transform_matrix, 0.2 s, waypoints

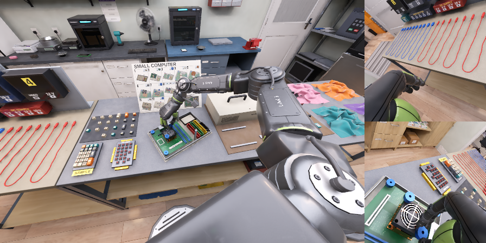R 487 -175 80, -1 0 -100, -6 100 0, 11, tips 7 32 123, 23 56 125, 11 59 125, -10 43 56, -22 41 51. L 349 470 219, 0 0 -100, -82 -57 1, 96, tips 15 12 123, 21 -106 124, 4 -106 125, -13 -107 122, -28 -104 102. Base. Head -28 48. Camera 92 -36 571, 59 -32 -74, -47 -88 0
right matrix: -0.998 -0.059 -0.008 0.487 -0.059 0.998 -0.003 -0.175 0.008 -0.002 -1.000 0.080; gripper: 0.011; thumb: 0.007 0.032 0.123; index: 0.023 0.056 0.125; middle: 0.011 0.059 0.125; ring: -0.010 0.043 0.056; little: -0.022 0.041 0.051
left matrix: 0.567 -0.824 -0.004 0.349 -0.824 -0.567 -0.004 0.470 0.001 0.006 -1.000 0.219; gripper: 0.096; thumb: 0.015 0.012 0.123; index: 0.021 -0.106 0.124; middle: 0.004 -0.106 0.125; ring: -0.013 -0.107 0.122; little: -0.028 -0.104 0.102
base: 0.000 0.000 0.000
head: -0.490 0.837

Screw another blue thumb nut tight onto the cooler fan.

right matrix: -1.000 0.024 -0.005 0.488 0.024 1.000 0.003 -0.176 0.005 0.003 -1.000 0.081; gripper: 0.000; thumb: 0.027 0.062 0.110; index: 0.020 0.040 0.119; middle: 0.005 0.042 0.116; ring: -0.010 0.043 0.055; little: -0.021 0.041 0.051
